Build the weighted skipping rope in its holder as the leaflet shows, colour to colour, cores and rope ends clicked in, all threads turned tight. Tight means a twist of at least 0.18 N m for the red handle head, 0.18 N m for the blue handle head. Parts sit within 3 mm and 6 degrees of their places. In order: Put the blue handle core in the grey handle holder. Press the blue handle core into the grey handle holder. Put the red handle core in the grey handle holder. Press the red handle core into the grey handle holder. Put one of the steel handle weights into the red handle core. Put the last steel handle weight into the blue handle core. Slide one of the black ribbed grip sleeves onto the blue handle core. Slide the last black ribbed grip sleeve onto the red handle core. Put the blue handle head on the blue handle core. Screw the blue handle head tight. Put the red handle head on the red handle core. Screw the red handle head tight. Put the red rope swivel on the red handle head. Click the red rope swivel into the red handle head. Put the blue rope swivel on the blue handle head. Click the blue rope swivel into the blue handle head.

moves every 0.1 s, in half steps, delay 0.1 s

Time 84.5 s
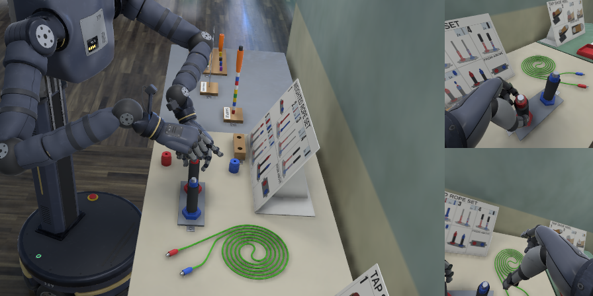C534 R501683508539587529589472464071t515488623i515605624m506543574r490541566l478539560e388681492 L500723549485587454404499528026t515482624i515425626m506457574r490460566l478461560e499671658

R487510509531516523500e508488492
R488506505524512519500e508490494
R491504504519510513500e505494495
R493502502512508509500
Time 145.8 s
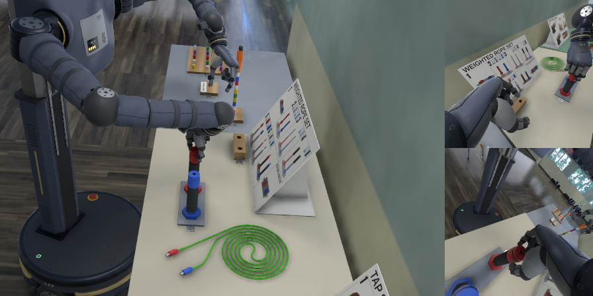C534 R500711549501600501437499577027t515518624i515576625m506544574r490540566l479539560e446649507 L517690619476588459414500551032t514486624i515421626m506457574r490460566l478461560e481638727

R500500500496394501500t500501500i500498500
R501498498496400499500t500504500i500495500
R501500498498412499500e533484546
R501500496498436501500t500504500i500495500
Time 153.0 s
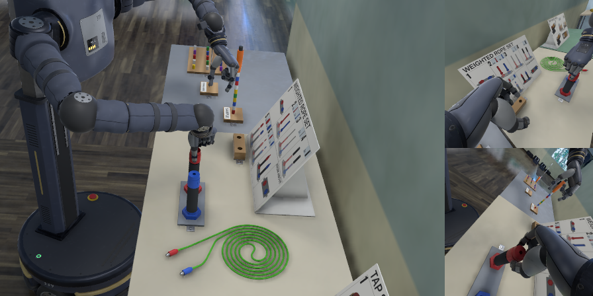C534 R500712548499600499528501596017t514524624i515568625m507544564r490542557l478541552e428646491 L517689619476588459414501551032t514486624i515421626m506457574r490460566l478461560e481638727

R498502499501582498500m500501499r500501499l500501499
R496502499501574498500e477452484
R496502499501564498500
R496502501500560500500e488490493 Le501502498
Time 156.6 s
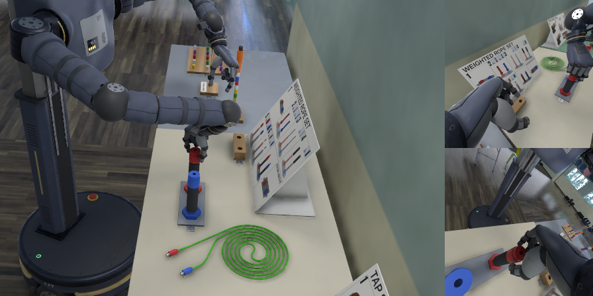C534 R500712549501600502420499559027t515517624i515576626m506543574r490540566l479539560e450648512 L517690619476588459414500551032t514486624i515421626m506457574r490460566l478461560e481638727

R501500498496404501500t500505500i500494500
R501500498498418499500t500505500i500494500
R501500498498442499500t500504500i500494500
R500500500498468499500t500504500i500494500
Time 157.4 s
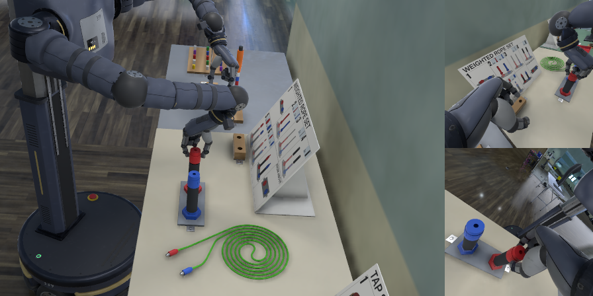C534 R500712549500600500401500510017t514524624i515568626m506543573r490540565l479539558e456645521 L517690619476588459414500551032t514486624i515421626m506457574r490460566l478461560e481637727

R501500498500584500500m500500497r500500497
R499500498500600500500t502519495i503481494m500500497r500500497l501501497e458508441
R499500498500606500500m500500497r500500497
R498500499501608498500m500500497r500500497l500500498
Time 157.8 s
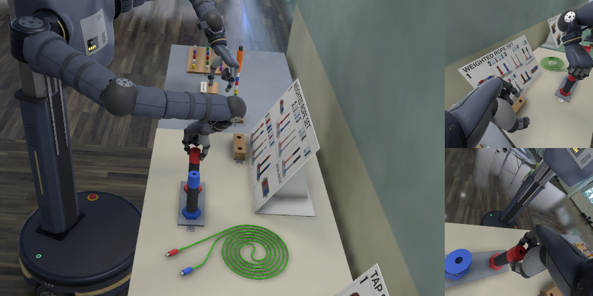C534 R500712549500600499429500571016t514524624i516568625m506543569r491540561l479540555e449647510 L517690619476588459414500551032t514486624i515421626m506457574r490460566l478461560e481637727

R498500499501608498500m500500497r500500497l500500498e426504422
R499500498501608498500
R499500498500608500500t504519495m500500497r499501498l500501498e422490436
R498500499501606498500
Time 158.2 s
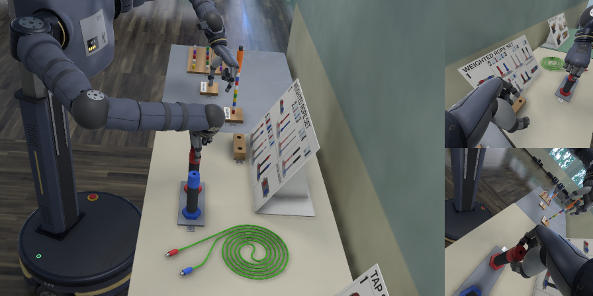C534 R500712548499600499510501599016t514524624i516568625m506544565r490540558l479540552e433647495 L517689619476588459414500551032t514486624i515421626m506457574r490460566l478461560e481637727

R498500499501596498500e436468454
R496502499501584498500m500501499r500501499l500501499e455454467
R496502499501576498500
R496500499501568498500
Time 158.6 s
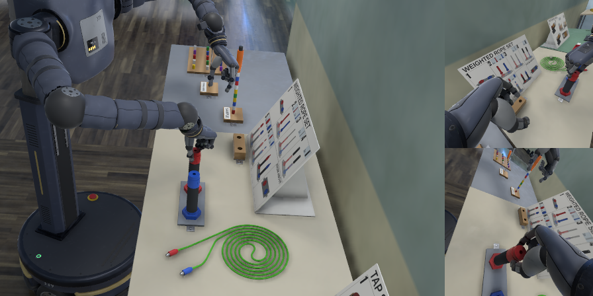C534 R500712548500600499560501580017t514525624i516568625m506544563r490541557l478541551e424639488 L517690619476588459414500551032t514486624i515421626m506457574r490460566l478461560e481638727

R496502501500562500500m500501499r500502499
R496502501500560500500e489504495 Le501500498
R495502503500564500500e479550492
R495502503498574499500e482582499
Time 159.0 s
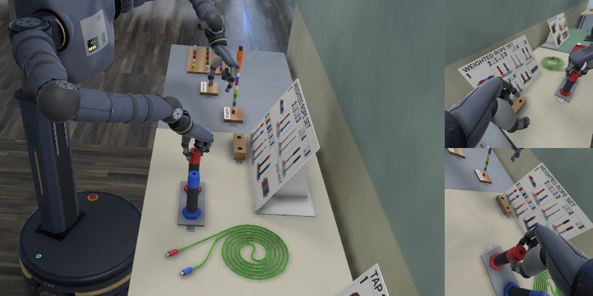C534 R500712548499600500589500545017t514525624i515568625m506545562r490543556l478541551e421640486 L517690619476588459414500551032t514486624i515421626m506457574r490460566l478461560e481637727

R498500501498580499500e493590511
R498500501499572498500
R498500501499556498500t503513497i501485496
R499500502498534499500t501505499i501495499
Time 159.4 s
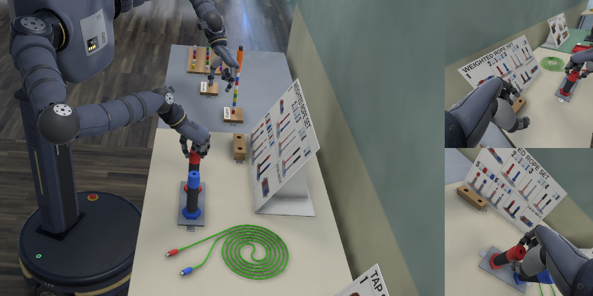C534 R500712548500600501600500496017t515525624i515569625m506545562r490543556l478541551e421653489 L517690619476588459414500551032t514486624i515421626m506457574r490460566l478461560e481637727

Rt499499500i500501500
Rt499498500i500502500
Rt500497500i500503500
Rt500496500i500504500
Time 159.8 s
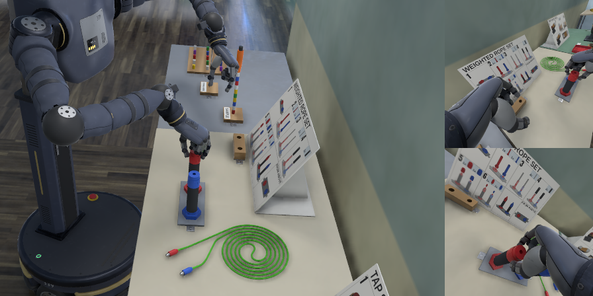C534 R500712548500600500599500490022t514522624i515572625m506545562r490543556l478541551e422654490 L517690619476588459414500551032t514486624i515421626m506457574r490460566l478461560e481637727

Rt500496500i500504500m500499505r500498504l500500503
Rt501497500m500498507r500499504l500499503
R498500499500494500500m500498507r500498507l501498506
R498500499500478500500m500500506
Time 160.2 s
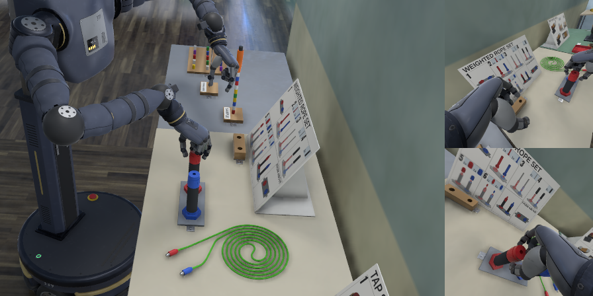C534 R500712548500600500600500492026t515518624i515575625m506543569r490541561l478540555e422654489 L517690619476588459414500551032t514486624i515421626m506457574r490460566l478461560e481637727

R500500500500456500500m500500505r500500503l500500503
R500500500500434500500r500500502l500500502e484460483
R499500502502420501500r500500502e498424485
R501498498502422501500e508418492
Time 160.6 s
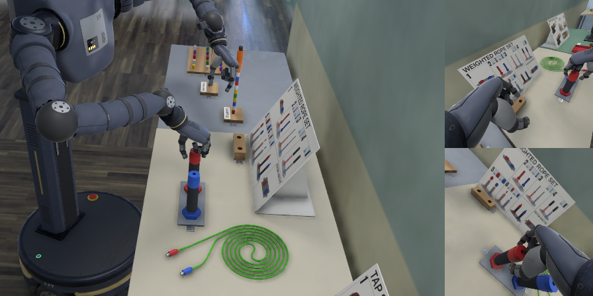C534 R499713549499600500594501535026t515518624i515576625m506543574r490540565l479539559e420645487 L517689619476588459414501551032t514486624i515421626m506457574r490460566l478461560e481637727

R501496496500432500500r500500501l500500501
R501498498500436500500
R501500498502436501500e516504509
R501500498502432501500
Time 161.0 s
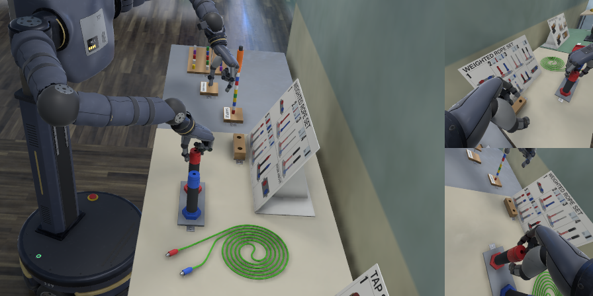C534 R500712548499600499567501575026t515518624i515576625m506543574r490540566l478539560e423640487 L517690619476588459414500551032t514486624i515421626m506457574r490460566l478461560e481637727

R499498502502430499500
R499500502502422499500e537530524
R499500502500408500500 Le498508501
R501500502500398500500
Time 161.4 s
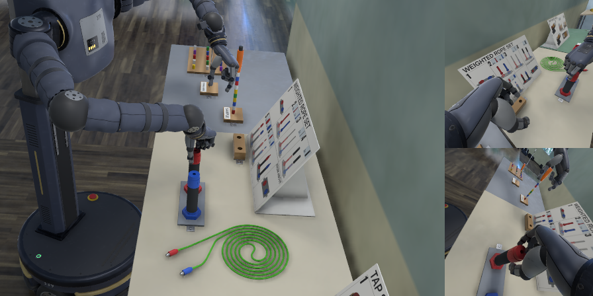C534 R500712548500600500515500599026t515518624i515576625m506543574r490540566l478539560e430645492 L517689618476588459414501551032t514486624i515421626m506457574r490460566l478461560e481637727

R501500502500394500500
R500500500500394500500e581506569
R500500500498394499500
R501498498498394499500
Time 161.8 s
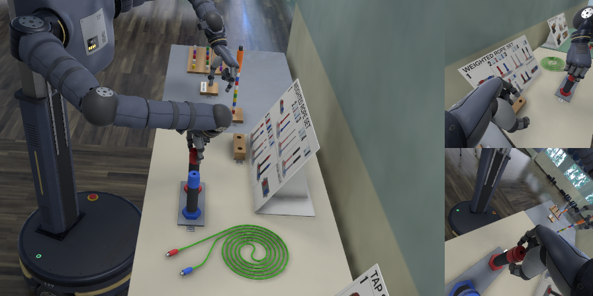C534 R500712549500600501442499581026t515518624i515576625m506543574r490540566l478539560e445647506 L517690619476588459414500551032t514486624i515421626m506457574r490460566l478461560e481638727

R501498498498394501500e559488574
R501500498496398501500t500504500i500495500
R500500500496406499500
R501498498498426499500t500504500i500495500e524484535
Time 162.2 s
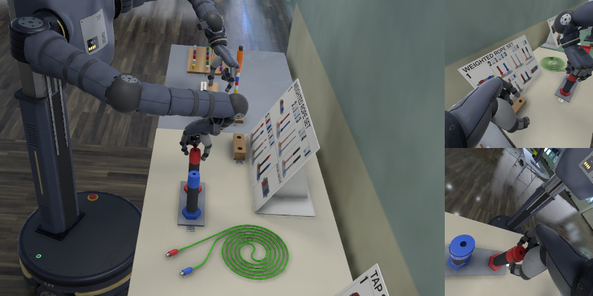C534 R500712549500600501402500521022t515521624i515572625m506543574r490540566l478539560e455646519 L517690619476588459414500551032t514486624i515421626m506457574r490460566l478461560e481638727

R501500496498454499500t500503500i500495500
R501500498498478499500t500503500i500495500
R500500500498496499500t500504500i500499500
R500500500498518499500t500505499i500494498
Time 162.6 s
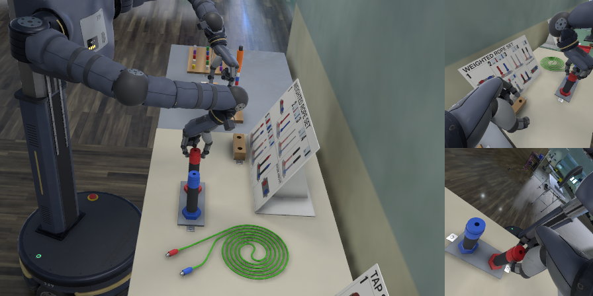C534 R500712549500600500400500500018t515523624i515569626m506543574r490540566l478539560e457644522 L517690619476588459414500551032t514486624i515421626m506457574r490460566l478461560e481638727

R501500498498546499500t501511498i502487497m500500497r500500497l501500498
R499500498500570500500t502517495i503481494
R499502498500590500500i503482495m500500497r500500497l501500497e467510452
R498502499500604500500t502518496i502481495m500500497r500500497
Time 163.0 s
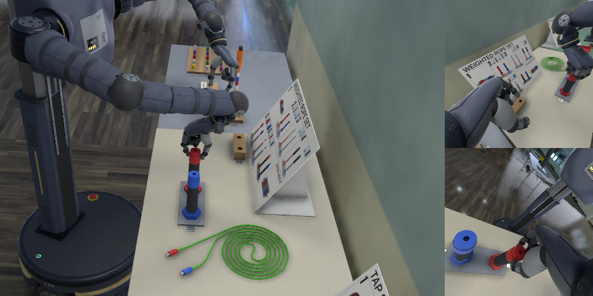C534 R500712549500600500411500545016t514524624i516568625m506543571r490540563l479539557e453646516 L517690619476588459414500551032t514486624i515421626m506457574r490460566l478461560e481638727

R501500498500608500500t503518496i502482495m500500497l500500498e443506429
R499500498501608498500m500500497r500500497l500500498
R499502498501608498500m500500497l500500498e425500424
R499502498501610498500m500500497r500500497l500501498
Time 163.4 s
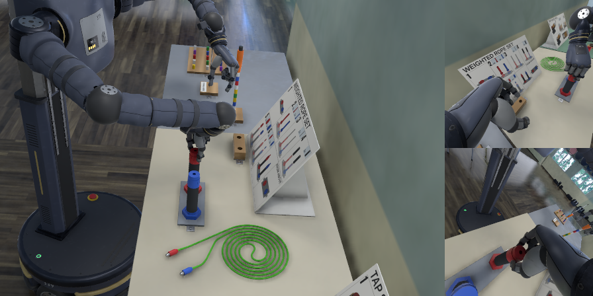C534 R500712549500600499469501595016t514524624i516568625m506543567r490540560l479539554e440647501 L517690619476588459414500551032t514486624i515421626m506457574r490460566l478461560e481638727

R498502499501610498500e420486435
R498502499502602499500m500501497r499501498l500501498
R498502499502588499500e450464464
R498502499500580500500
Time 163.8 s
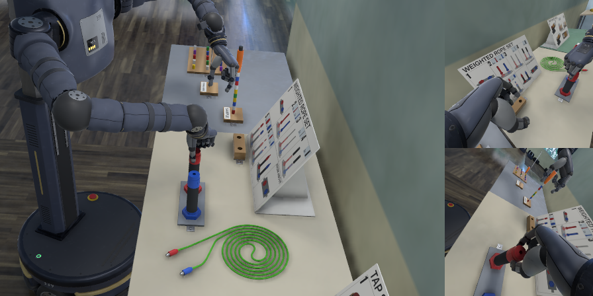C534 R500712548500600500540500592016t514524624i516568625m506544563r490541557l478541552e426643490 L517690619476588459414500551032t514486624i515421626m506457574r490460566l478461560e481638727

R496502499498572499500t504518495m500501499r500501499l500501499
R496502499501564498500
R496502499500558500500
R496502501500556500500r500502499e489506495 Le500498500
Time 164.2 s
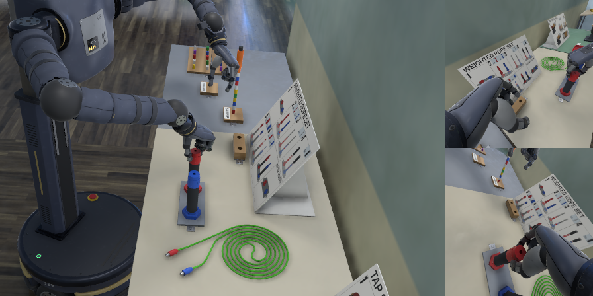C534 R500712548500600500578500562017t515525624i516568625m506545563r490542556l478542551e423634488 L517690619476588459414500551032t514486624i515421626m506457574r490460566l478461560e481638727

R495502503500562500500e481550493
R495502503500572500500e480582497
R498502501498578499500e494588509
R498502501498570499500
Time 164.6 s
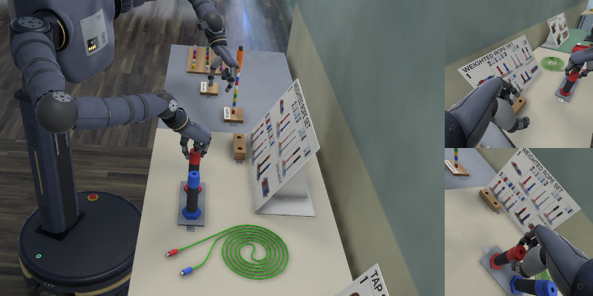C534 R500712548499600500599500517017t515525624i516568625m506545563r490543556l478542551e420648487 L517690618476588459414500551032t514486624i515421626m506457574r490460566l478461560e481638727

R498500501499556498500t503513497i502486496
R498500501498534499500t500504499i500495499
Rt499499500i500501500
R499502502500504500500t500498500i500502500
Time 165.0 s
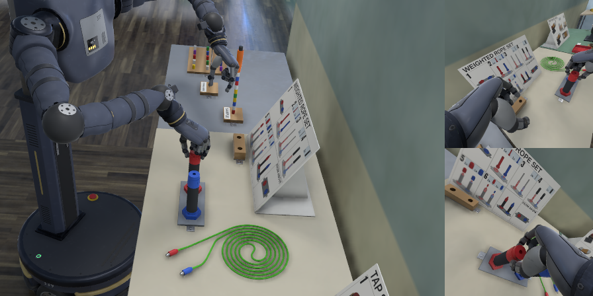C534 R500712548500600500599500490019t514523624i515570626m506545563r490543556l478542551e423652489 L517690619476588459414500551032t514486624i515421626m506457574r490460566l478461560e481638727

Rt500497500i500503500
Rt500496500i500504500
Rt500496500i500505500m500499505r500498504l501498502
Ri500503500m500498507l500499503
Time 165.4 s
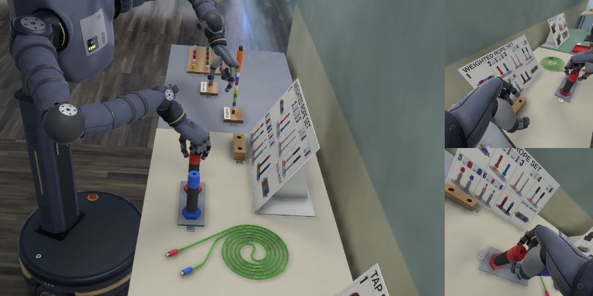C534 R500713548500600500599500489025t514520624i515574626m506545564r490543557l478541552e423653490 L517690619476588459414500551032t514486624i515421626m506457574r490460566l478461560e481638727

R500498500500494500500t501498500m500498507r500498507l500498506
R498498499500476500500m500500506r500500504
R498500499500456500500m500500504r500500504l500500503
R498502499499434502500m500501503l501500502e484460483
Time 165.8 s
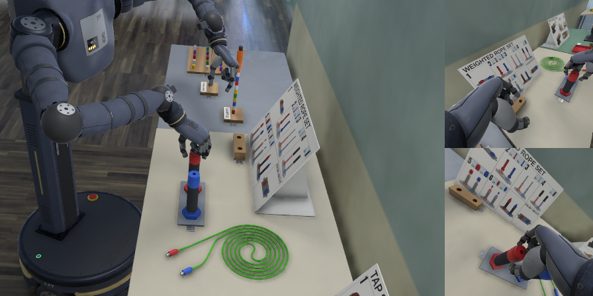C534 R500713549500600500599500512026t515518624i515576626m506543573r490541564l478539558e421651488 L517690619476588459414500551032t514486624i515421626m506457574r490460566l478461560e481638727

R498502501499418502500r500500502e499428487
R501498498500422500500e510418494
R503496497502434499500r500499501l500500501
R502498499502440499500r500499501
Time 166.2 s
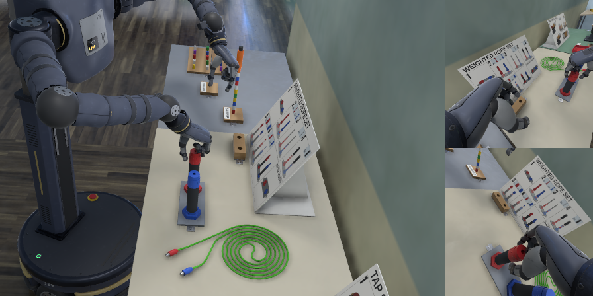C534 R500713548500600499582501557027t515518624i515576626m506544574r490541565l479539559e422638487 L517690619476588459414501551032t514486624i515421626m506457574r490460566l478461560e481638727

R501500498500438500500e511502505
R500500500500434500500
R499498502502432501500e523528514
R499498502502426501500
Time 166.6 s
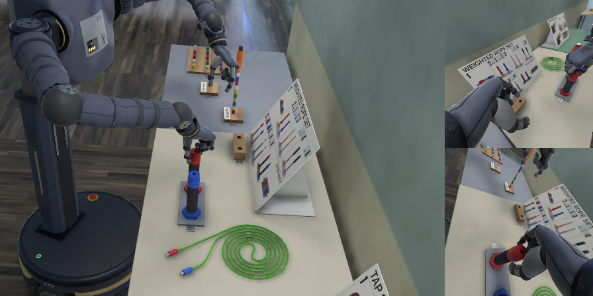C534 R500713548500600500542500591027t515518624i515576626m506544574r490540566l478539560e425641489 L517689619476588459414501551032t514486624i515421626m506457574r490460566l478461560e481638727

R499500502500412500500
R500502500500400500500e562522546
R500500500500394500500
R502498501500394500500
